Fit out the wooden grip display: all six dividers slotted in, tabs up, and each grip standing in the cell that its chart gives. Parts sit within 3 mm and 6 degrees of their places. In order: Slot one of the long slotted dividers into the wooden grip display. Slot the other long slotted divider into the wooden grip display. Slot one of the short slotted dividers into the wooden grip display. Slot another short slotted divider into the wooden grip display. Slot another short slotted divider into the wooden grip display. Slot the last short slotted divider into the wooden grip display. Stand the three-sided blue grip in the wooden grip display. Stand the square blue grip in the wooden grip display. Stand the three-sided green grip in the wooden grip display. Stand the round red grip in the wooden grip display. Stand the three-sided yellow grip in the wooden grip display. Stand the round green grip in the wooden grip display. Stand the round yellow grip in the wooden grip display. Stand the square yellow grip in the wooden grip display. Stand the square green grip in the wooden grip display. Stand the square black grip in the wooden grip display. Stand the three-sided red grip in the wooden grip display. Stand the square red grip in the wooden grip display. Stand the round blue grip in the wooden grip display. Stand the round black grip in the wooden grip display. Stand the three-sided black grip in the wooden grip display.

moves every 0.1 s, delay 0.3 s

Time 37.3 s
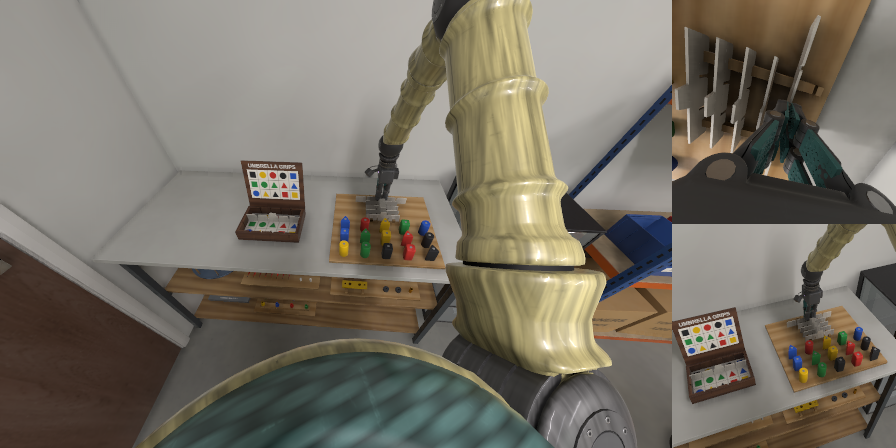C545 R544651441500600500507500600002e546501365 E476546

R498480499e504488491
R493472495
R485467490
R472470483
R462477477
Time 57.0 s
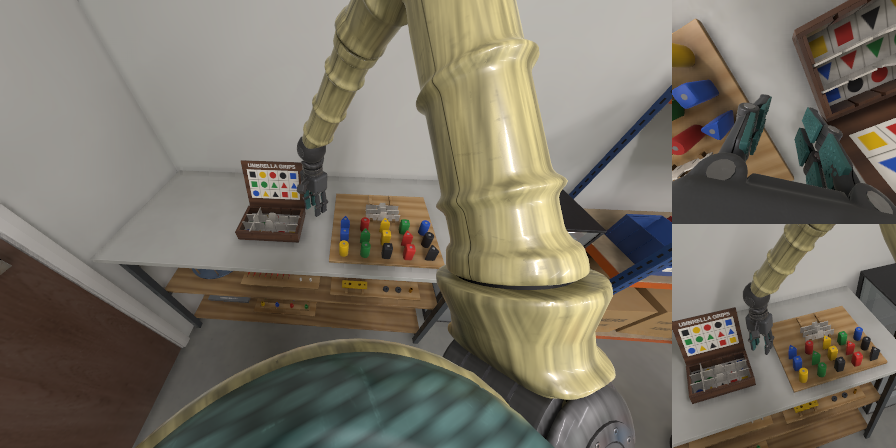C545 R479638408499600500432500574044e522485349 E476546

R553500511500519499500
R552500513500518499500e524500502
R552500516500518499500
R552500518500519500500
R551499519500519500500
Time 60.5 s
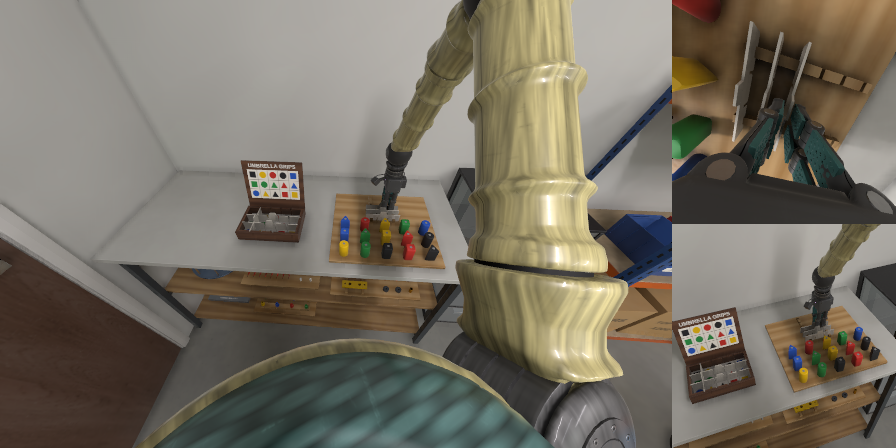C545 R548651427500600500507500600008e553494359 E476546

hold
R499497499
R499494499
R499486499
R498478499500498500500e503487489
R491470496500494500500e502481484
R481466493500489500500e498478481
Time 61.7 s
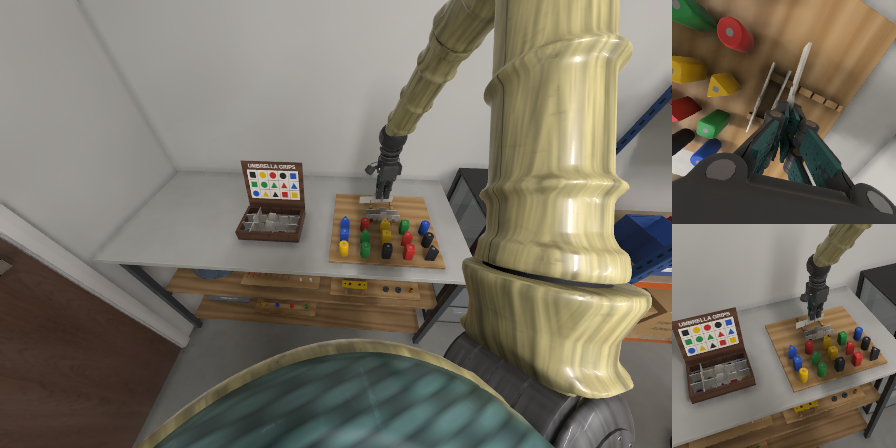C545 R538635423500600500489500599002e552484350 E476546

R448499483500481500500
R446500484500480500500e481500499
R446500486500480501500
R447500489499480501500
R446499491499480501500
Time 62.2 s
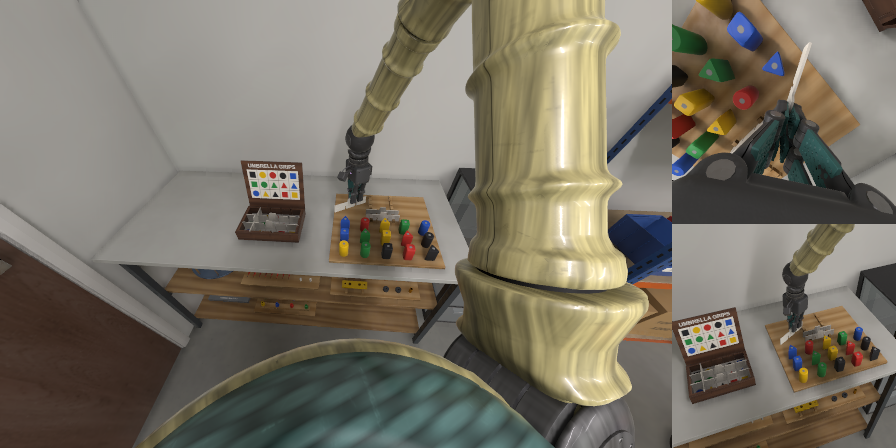C545 R511632413501600500454500589002e540479346 E476546

R444500494500481500500
R445500495500481500500e479509506
R445500498500480501500
R446500501500480501500
R446500503500481501500
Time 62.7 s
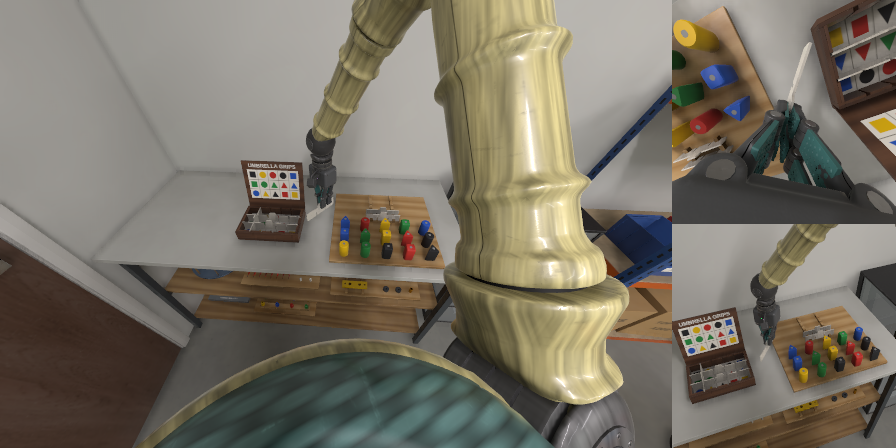C545 R482632408501600500425501566002e528481347 E476546

R445499504500481501500
R446499505500480501500e480519511
R447500506500481500500e480521512
R451503506500482500500
R455505505500485501500
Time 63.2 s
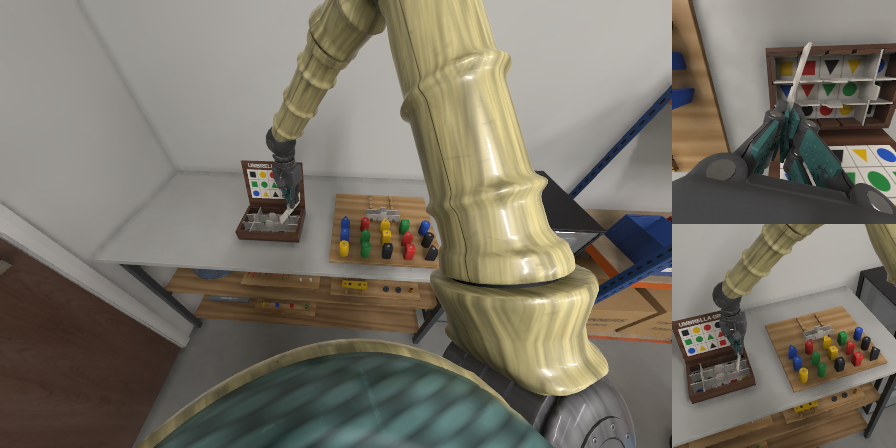C545 R452632409501600499406501534002e516489351 E476546

R466508503501490501500
R477511502501494501500
R487511501
R495510501
R500507500
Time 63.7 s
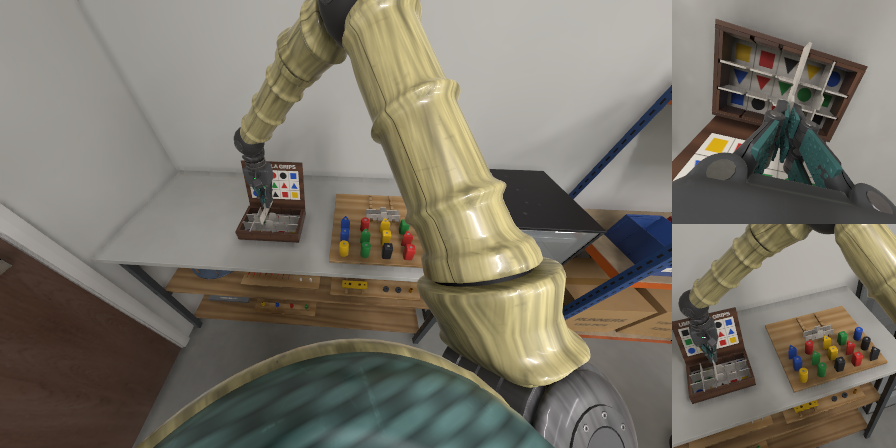C545 R430635411501600500400501508002e505500356 E476546

R500504499
R500501499
hold
hold
R500503500
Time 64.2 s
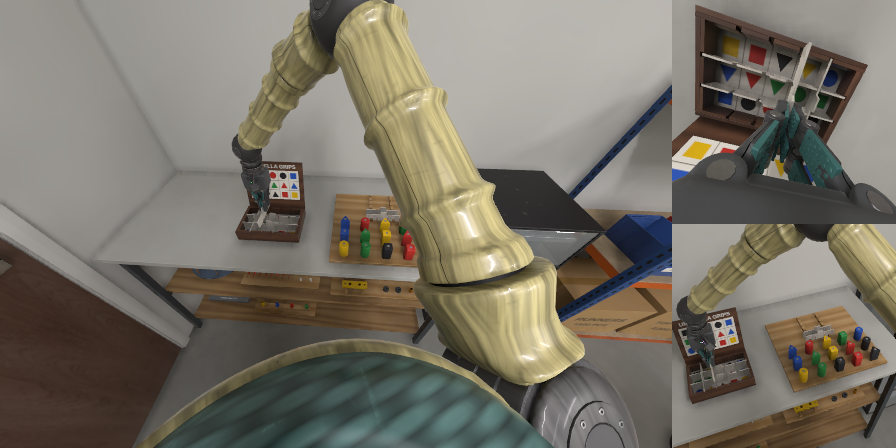C545 R427639412500600500400500507002e501504358 E476546

R500506499
R500510499
R500511500
R500511500
R500511500
R500511500
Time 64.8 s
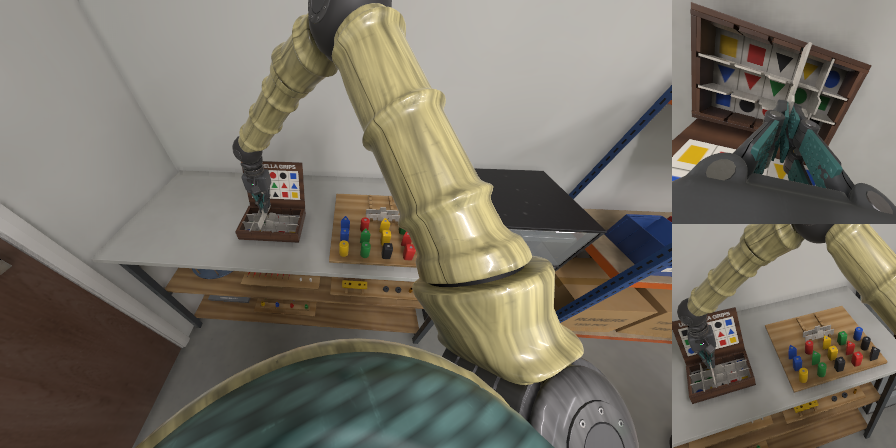C545 R427642412500600500400500507002e501505358 E476546

R500511500e500508505
R500511500
R500511500
R500509500
R500506499
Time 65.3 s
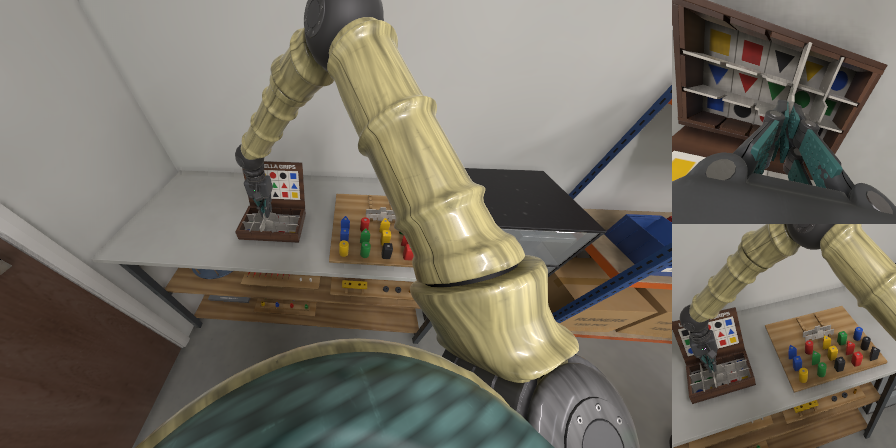C545 R427648412500600500400500507002e499509360 E476546

R500503500
hold
hold
R500502500500500500510
R500502500500500500507
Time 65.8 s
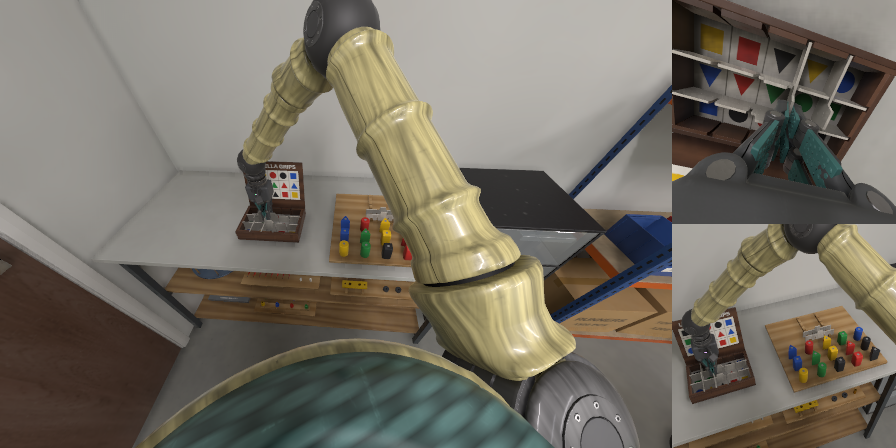C545 R427651412500600500400500507002e498511361 E476546

hold
hold
hold
hold
hold
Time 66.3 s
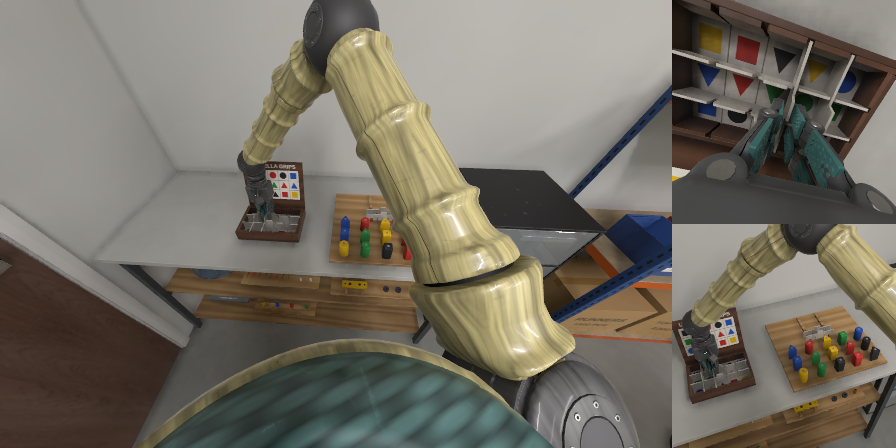C545 R427652412500600500400500507013e498511361 E476546

R500498499
R500495499
R500488500
R501482500
R508477499500504500500
R518475497500508500531
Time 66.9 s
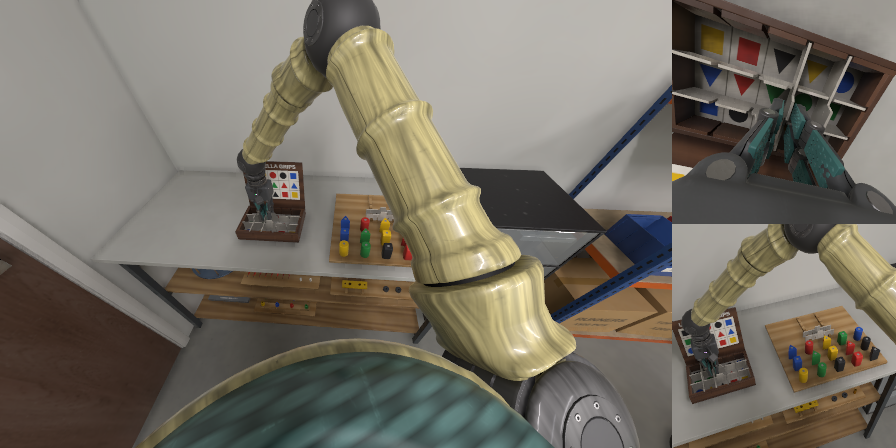C545 R427651412500600500400500507013e498511361 E476546

R530479496500512500500
R539486496499515500500e523477492
R545492495499518500500e525479493
R548495495500519499500e523480492
R549497495500518499500e520481491
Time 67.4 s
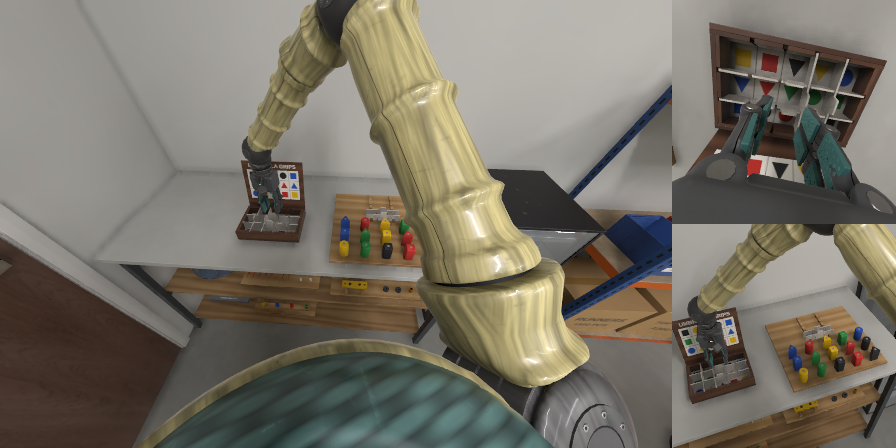C545 R437640411500600500402500520043e504500357 E476546

R549499495500518500500e519483491
R549500496499519500500e519485492
R549500497499519499500e519487493
R549500498500518499500
R549500499500518499500
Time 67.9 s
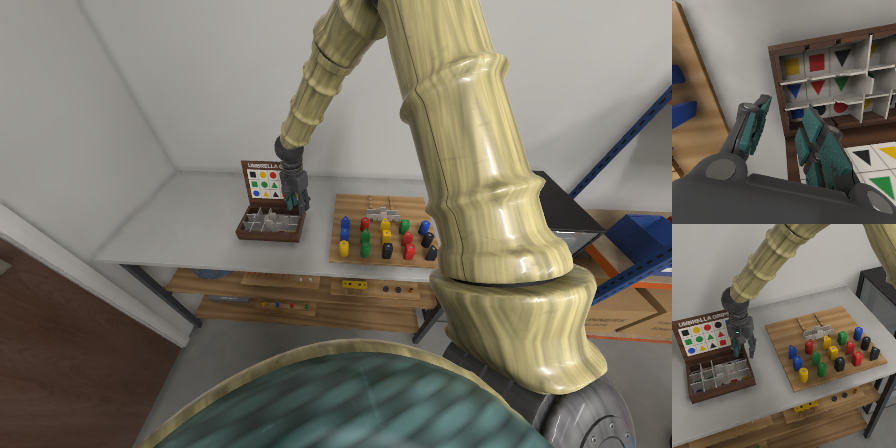C545 R463638408499600500415499552044e516490352 E476546

R549499500500518500500
R549500502500518500500
R549500504500518499500e520494498
R548500505500519499500
R548500506500519499500
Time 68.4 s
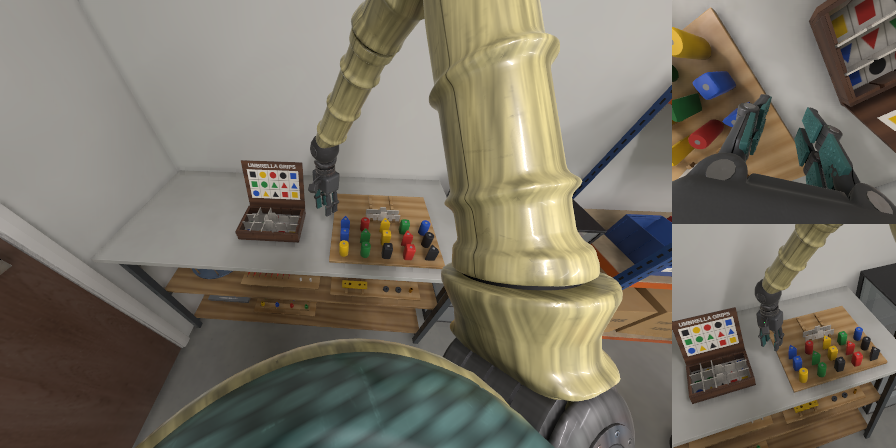C545 R489638408499600500437499578044e527483349 E476546

R549500507500518499500
R548499510500518499500
R548499511500518500500e521501501
R547500512500518500500e522502502
R546500511500518499500e519503503
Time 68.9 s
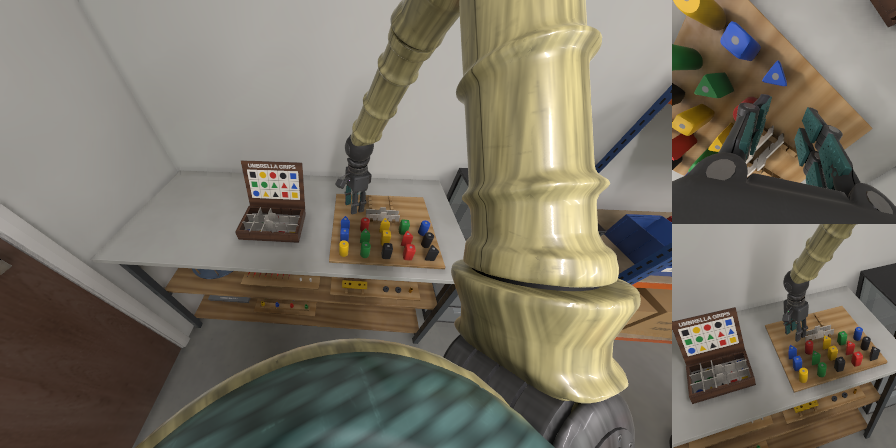C545 R515638411500600500468500595044e538481348 E476546

R543501510500517499500
R538502509500514499500
R530504508500509499500
R521507506500505499500
R512508503
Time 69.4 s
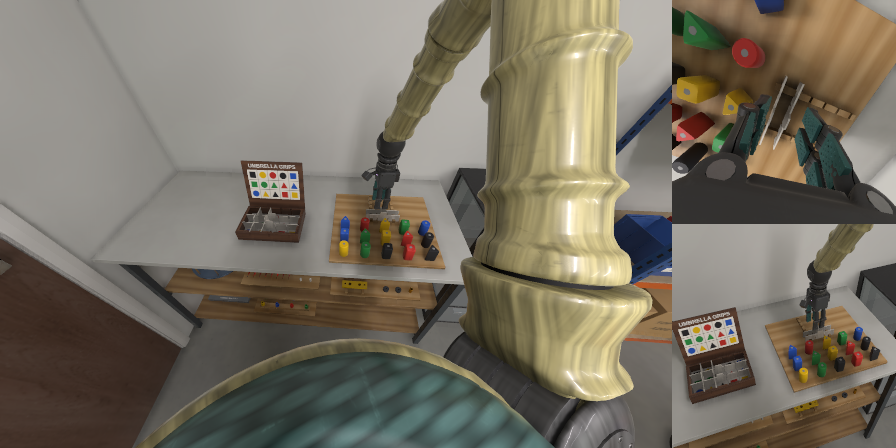C545 R540638417500600500500500600044e550482349 E476546

R505508501
R500506500501500500500
R499503499
R499501499
hold
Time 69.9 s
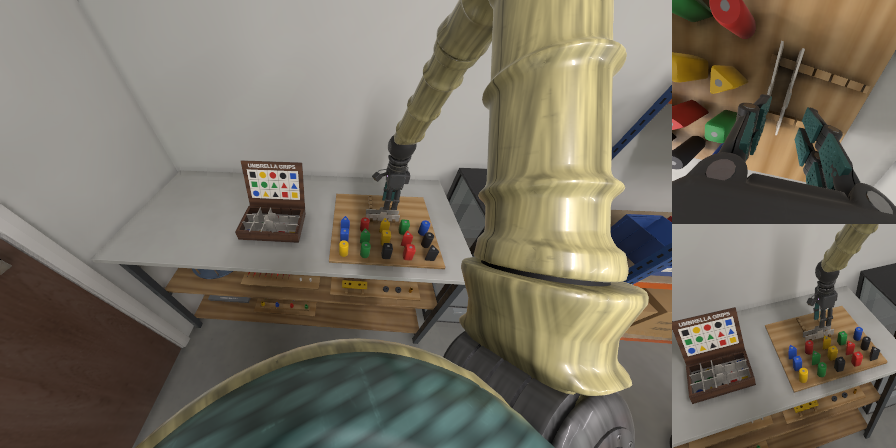C545 R548642420500600499507501600044e553485352 E476546

hold
R500501500500500500469
R500502499
R500504499
R500505499
R500505500
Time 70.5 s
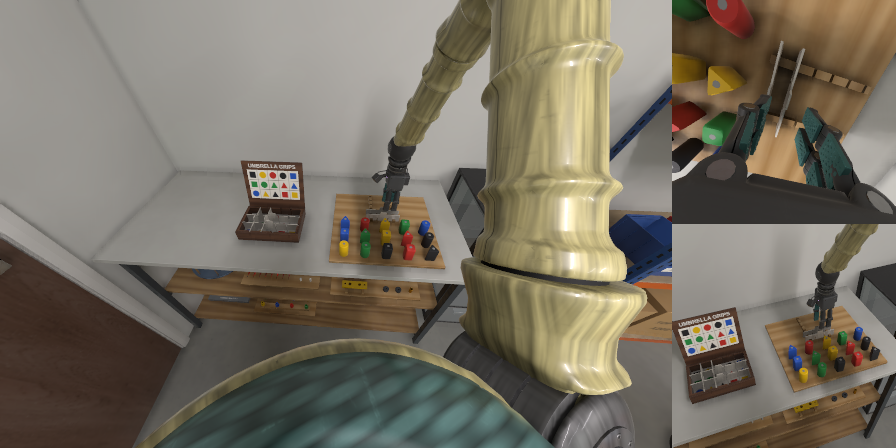C545 R548643420500600500507500600042e553486352 E476546

R500506500
R500509500
R500512499
R500512499
R500510499
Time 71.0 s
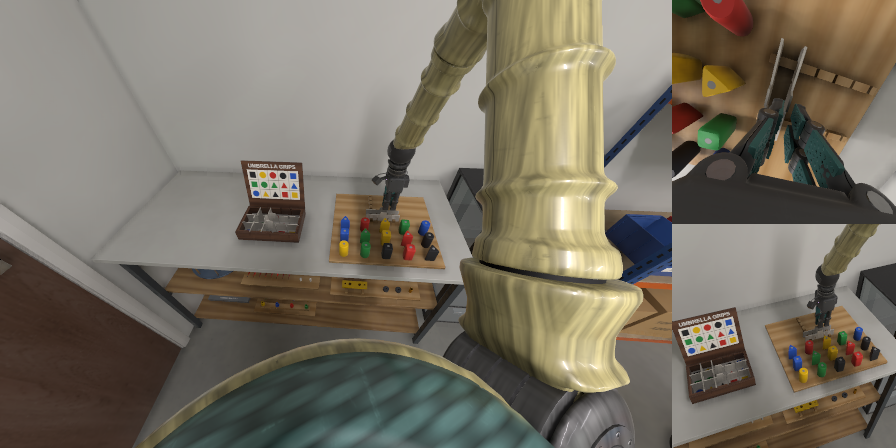C545 R548646419500600500507500600013e553488354 E476546

R499506500
hold
hold
R500499499500500500487
hold
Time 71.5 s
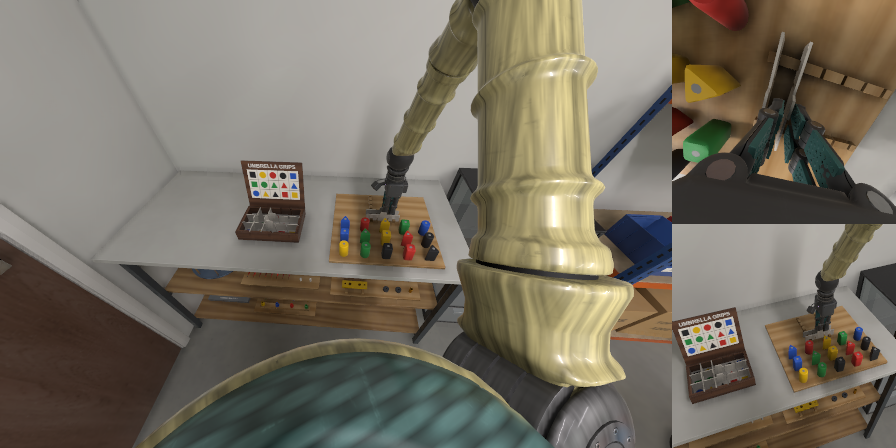C545 R548651419500600500507500600013e552491357 E476546

hold
hold
hold
hold
R500497500
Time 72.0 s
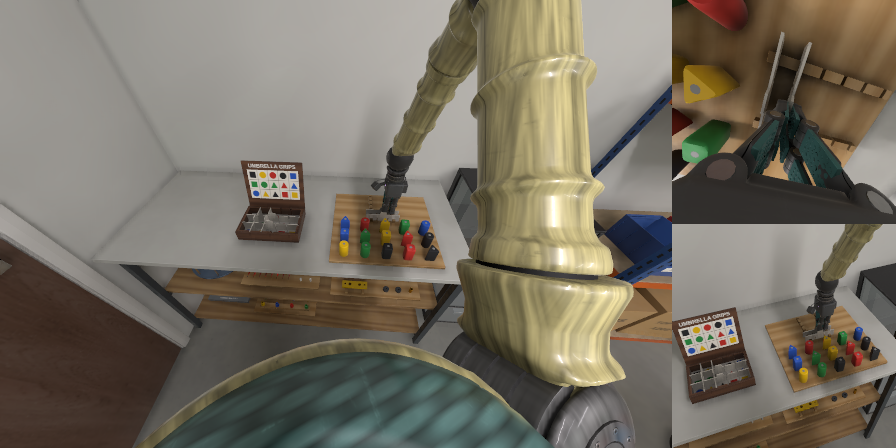C545 R548651419500600500507500600002e552491357 E476546

R500493500
R499486499e503492492
R498478499500498500500e504487488
R491471497500493500500e501482484
R482467496500488500500e498480481
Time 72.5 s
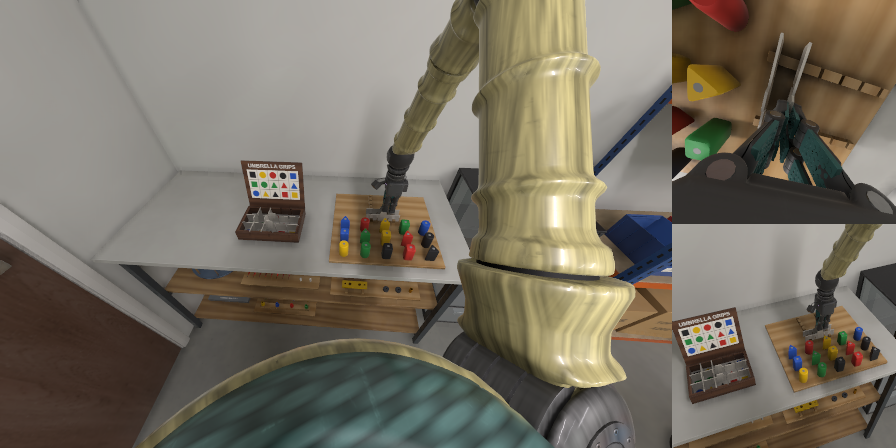C545 R548650419500600500507500600002e553490356 E476546

R470472492500485499500e492482483
R460479490499482499500
R454487489499481500500
R452493488499481501500
R452497488500480501500
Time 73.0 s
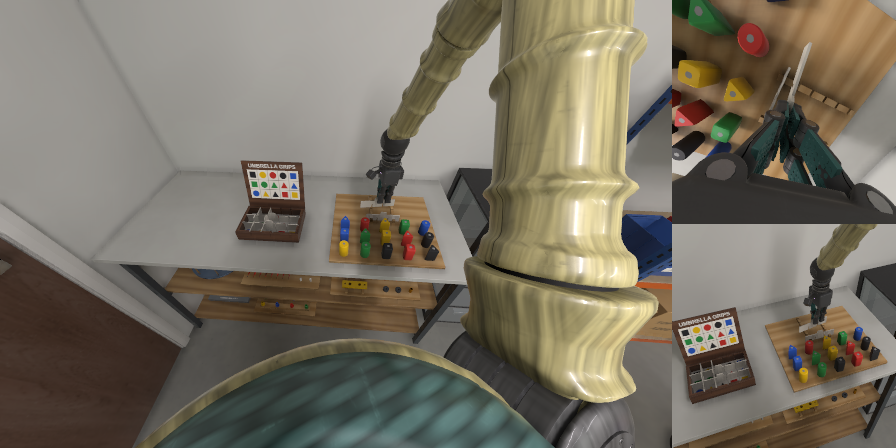C545 R539635417500600500488500599002e552481348 E476546

R452498488500480501500e485500499
R451500489500481500500e485502501
R451500491500481500500e484503502
R451500493500480501500
R451499494500480501500
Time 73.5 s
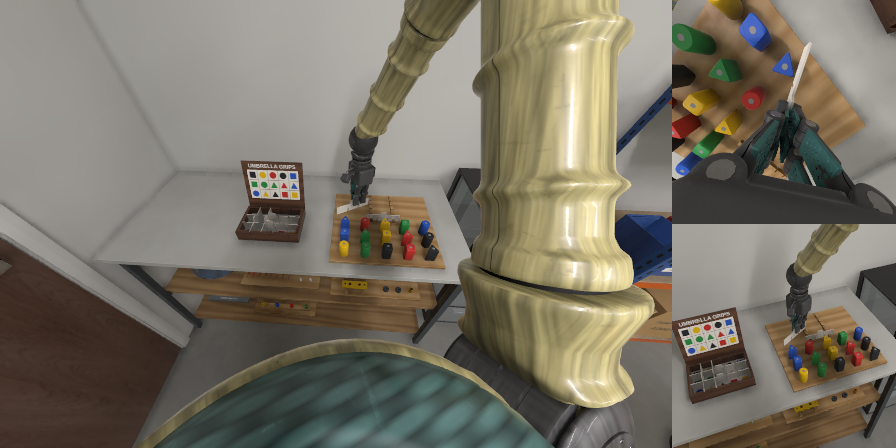C545 R513632411500600500453500588002e542478345 E476546

R451499495500481501500
R450500496500481500500
R450500499500481500500e484510508
R450500500500481501500e486512510
R452500503499481501500
